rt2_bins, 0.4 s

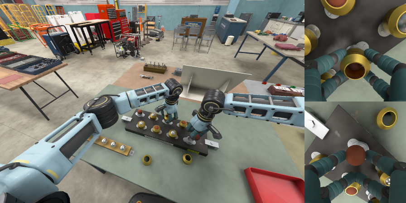R 420 -163 954, 0 0 -100, -51 86 0, 25, tips 19 -20 130, 19 21 131, -19 5 126, -19 -5 126. L 523 -31 926, 0 0 -100, 80 60 0, 24, tips 19 20 130, 19 -20 130, -19 -19 131, -19 19 130. Base. Camera 137 11 1419, 72 10 -69, 14 -99 0

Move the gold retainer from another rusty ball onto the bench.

0 91 63 129 127 128 96 232 128 128 129 128 129 129 128 130 129 128 126 129 99 134 145 128 128 128 234 128 126 127 128 132 125 128 131 125 128 125 125 128 128 128
